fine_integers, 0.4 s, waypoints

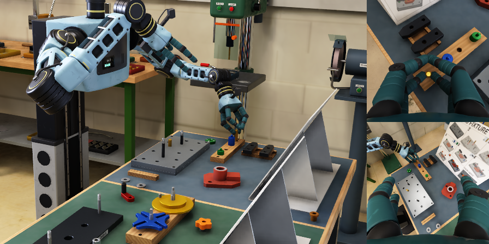R 417 -130 379, 35 67 -65, 83 -54 -11, 112, tips 19 -66 131, 19 66 131, -19 66 131, -19 -66 131. L 502 244 69, 52 -42 -74, -63 -78 0, 0, tips 19 5 130, 19 -5 130, -19 -10 131, -19 12 131. Base. Camera 1067 -1564 655, -38 88 -29, 91 41 3
41687,-12959,37916,-22132,-11288,-9292,11170,1858,-6584,13116,1857,6569,13122,-1857,6569,13122,-1857,-6568,13122,50176,24430,6877,25787,-9091,9896,0,1858,530,12953,1857,-489,12979,-1857,-957,13062,-1857,1192,13052,0,0,0

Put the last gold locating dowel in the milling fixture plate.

41668,-12942,37926,-22130,-11290,-9305,11170,1858,-6583,13117,1857,6567,13123,-1857,6567,13123,-1857,-6567,13123,48812,21795,11263,25046,-10400,9461,0,1858,-795,12257,1857,1605,11663,-1857,1468,11689,-1857,-1259,11759,1,-3,-1
